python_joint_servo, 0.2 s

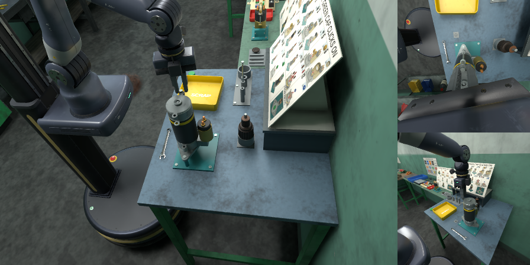R joints 9 23 89 -1 69 -112, 466 -68 257, -1 -1 -100, 97 23 -1, 16. Torso joints 529. Base. Camera 705 -664 793, -22 61 -76, 97 17 -14
arm.servo_j([0.160, 0.393, 1.556, -0.012, 1.202, -1.959])
arm.gripper.move(0.016)
torso.move(0.529)
base.move(0.000, 0.000, 0.000)

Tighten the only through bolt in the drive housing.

arm.servo_j([0.160, 0.392, 1.560, -0.015, 1.196, -2.298])
